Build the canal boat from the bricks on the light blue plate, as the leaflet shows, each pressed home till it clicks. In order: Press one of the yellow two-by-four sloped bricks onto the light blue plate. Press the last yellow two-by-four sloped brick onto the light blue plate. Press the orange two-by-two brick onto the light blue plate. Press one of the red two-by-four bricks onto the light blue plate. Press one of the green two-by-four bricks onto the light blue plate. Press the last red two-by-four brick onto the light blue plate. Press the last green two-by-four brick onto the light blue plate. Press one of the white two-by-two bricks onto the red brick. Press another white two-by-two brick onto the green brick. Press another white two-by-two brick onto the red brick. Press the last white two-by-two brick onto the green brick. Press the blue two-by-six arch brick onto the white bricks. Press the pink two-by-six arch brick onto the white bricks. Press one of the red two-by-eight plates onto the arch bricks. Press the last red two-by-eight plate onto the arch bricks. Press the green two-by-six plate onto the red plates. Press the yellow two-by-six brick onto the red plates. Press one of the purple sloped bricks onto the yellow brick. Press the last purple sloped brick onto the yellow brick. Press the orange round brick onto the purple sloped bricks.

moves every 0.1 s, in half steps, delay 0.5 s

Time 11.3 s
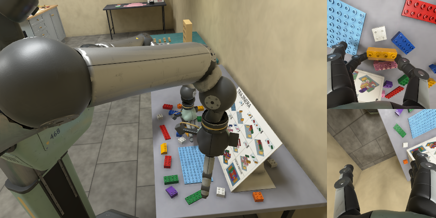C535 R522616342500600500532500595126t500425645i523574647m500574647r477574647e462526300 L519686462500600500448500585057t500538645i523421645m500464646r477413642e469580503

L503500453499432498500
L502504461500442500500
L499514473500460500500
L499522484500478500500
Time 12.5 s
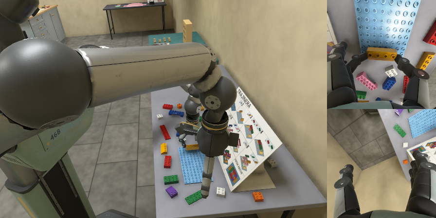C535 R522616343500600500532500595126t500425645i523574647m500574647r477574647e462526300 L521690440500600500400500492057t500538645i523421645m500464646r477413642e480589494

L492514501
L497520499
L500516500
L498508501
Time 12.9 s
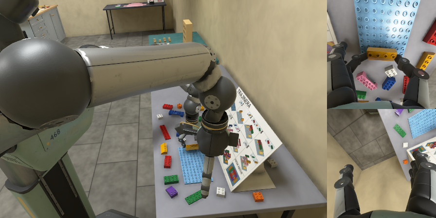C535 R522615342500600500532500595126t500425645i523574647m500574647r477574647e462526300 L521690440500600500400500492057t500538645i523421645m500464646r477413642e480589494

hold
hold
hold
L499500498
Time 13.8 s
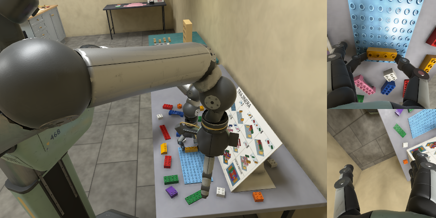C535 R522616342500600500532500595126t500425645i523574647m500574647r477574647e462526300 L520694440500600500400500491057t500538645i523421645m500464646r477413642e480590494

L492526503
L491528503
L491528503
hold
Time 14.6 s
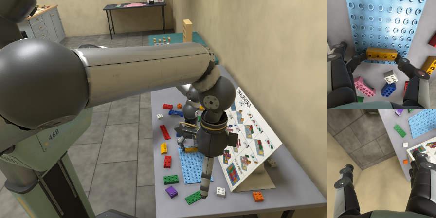C535 R522615342500600500532500595126t500425645i523574647m500574647r477574647e462526300 L520696440500600499400500491057t500538644i523421645m500463646r477413642e480591493

hold
L489534504
L487536504
hold
hold
L487538506
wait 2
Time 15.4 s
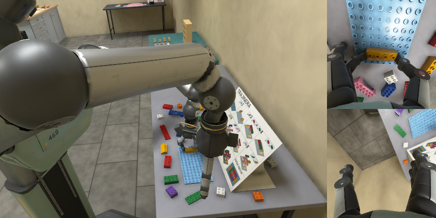C535 R522615342500600500532500595126t500425645i523574647m500574647r477574647e462526300 L520696440500600499400500491057t500537643i523421645m500463645r477413642e480591493

L492522503t500486498m500524496r500499499
L498506501t500501500m500501501r500499500
L497500499m500500501
L497500499m500499501r500499499
L497498499t500499500m500499500
Lt500499500m500498500r500501501
Lt500504500i500498499m500495500
Lt500508500i500488493m500491500r500492494
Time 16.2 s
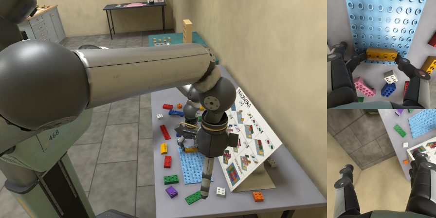C535 R523616343500600500532500595126t500425645i523574647m500574647r477574647e462526300 L520696440500600499400500491060t500540644i523421645m500463646r477414642e480591493

Lt500509501i500484491m500493501r500489492
Lt500505501i500484490m500497500r500491494
L497496499i500487491r500493495
L497480499m500501500r500492493e504486501
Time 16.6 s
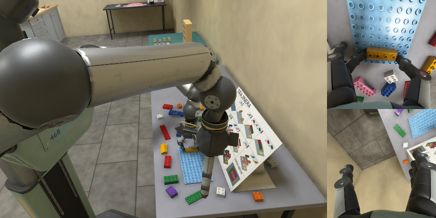C535 R522615342500600500532500595126t500425645i523574647m500574647r477574647e461526300 L520696440500600500400500491063t500540644i523421645m500460646r477413641e480591493

L497464499t500497500i500495495m500502500r500493494
L498466501t500494500m500505500
L498478501t500491500m500509500
Lt500489500m500511500
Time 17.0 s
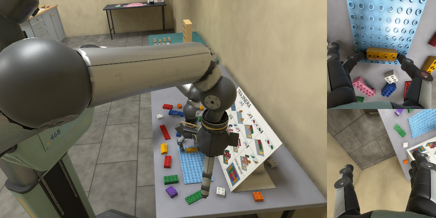C535 R522615342500600500532500595126t500425645i523574647m500574647r477574647e462526300 L520696440500600500400500491077t500548644i523403634m500454646r477405635e480591493

L500496500502500499500t500488500m500511500r500498498
Lt500489500m500511500
L497500499t500489500m500512500
Lt500489500m500511500
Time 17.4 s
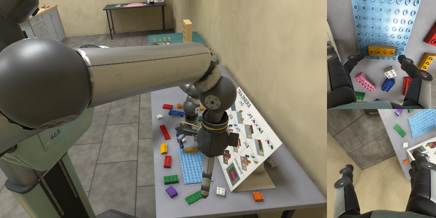C535 R522615342500600500532500595126t500425645i523574647m500574647r477574647e462526300 L520690440500600500400500491071t500545644i523401632m500457646r477400631e480588495

Lt500489500m500511500
Lt500488500m500510500
Lt500494499i500496497m500509498r500499499
Lt500500501i500495496m500500501r500498498
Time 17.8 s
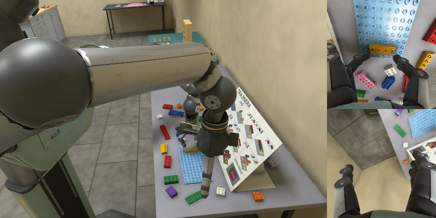C535 R522615342500600500532500595126t500425645i523574647m500574647r477574647e462526300 L520689441500600500400500491042t500531645i523402633m500472646r477399631e480588494

Lt500499500m500501500
Lt500497499i500498498m500504499
Lt500486495i500502501m500519492r500500499
Lt500498500i500499499m500500501r500497497
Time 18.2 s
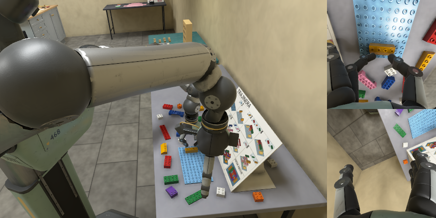C535 R522615342500600500532500595126t500425645i523574647m500574647r477574647e462526300 L520689441500600500400500491020t500520645i523402633m500483646r477400631e480588494

L497500499t500496499i500499499m500505499r500497498
Lt500504502i500496496m500491504r500494494
Lr500496496
Lr500498498
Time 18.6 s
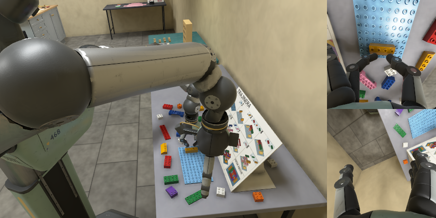C535 R522615342500600500532500595126t500425645i523574647m500574647r477574647e462526300 L520689441500600500400500491014t500518644i523399631m500487645r477400632e480588494

Li500498498
L497504499
L497512499i500495496m500499500
L494520502
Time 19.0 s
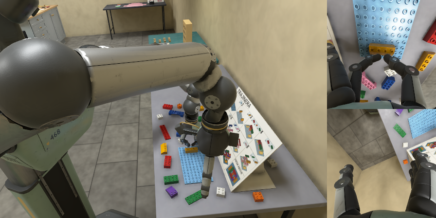C535 R522615342500600500532500595126t500425645i523574647m500574647r477574647e462526300 L520690441500600500400500491007t500514644i523401633m500490645r477399630e480588494

L491524503i500494494
L489528506i500497497
L488534508501500502500m500501500
L490534508t500497500i500499499m500509498r500502502
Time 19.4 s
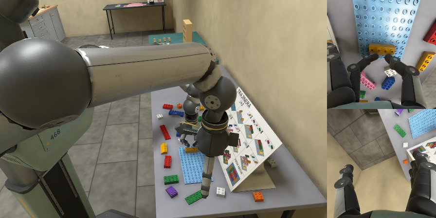C535 R522615342500600500532500595126t500425645i523574647m500574647r477574647e462526300 L520691441500600500400500491013t500516644i523403634m500486647r477397629e480589494

Lt500495499m500513496r500505504
L496522506t500499500i500498498m500508498r500503503
L503506503t500507503i500496496m500495502r500499500
L509488501t500512505i500496496m500486504r500497497
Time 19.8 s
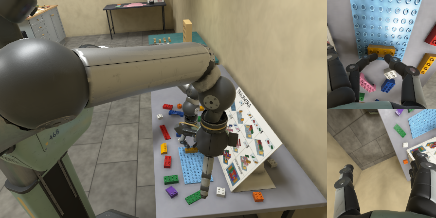C535 R522615342500600500532500595126t500425645i523574647m500574647r477574647e462526300 L520692440501600500400501491013t500515643i523400632m500484646r477397629e480589494

L504476499t500512505i500497498m500486504
L499478498t500510503m500490502r500497497
L495488497t500504501i500496496m500496501r500498498
Lm500499500
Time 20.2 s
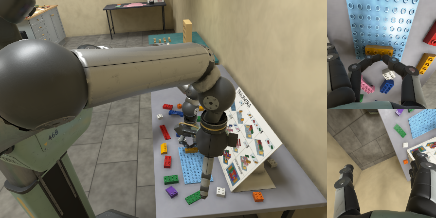C535 R522616342500600500532500595126t500425645i523574647m500574647r477574647e462526300 L519693441500600499400500491000t500510640i523401633m500493643r477400632e480589494

Li500498498
hold
Lr500497498
hold
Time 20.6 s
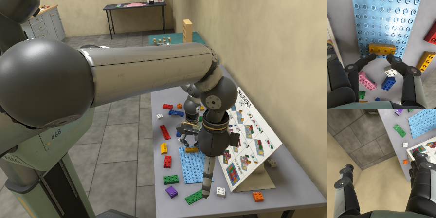C535 R523616343500600500532500595126t500425645i523574647m500574647r477574647e462526300 L520690441500600500400500491026t500523645i523400631m500479647r477401632e480588494

L497498499r500496496
Lr500497497
hold
hold
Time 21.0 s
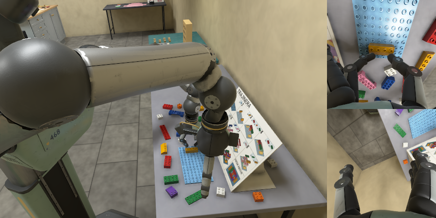C535 R523615342500600500532500595126t500425645i523574647m500574647r477574647e462526300 L520690441500600500400500491027t500523645i523397629m500479647r477402633e480588494

L496486499500510500500t500503500m500497500
L492474501500522500500t500506500m500494500
L487476500500542500500t500509500m500491500
L481488500500562500500t500511500m500489500
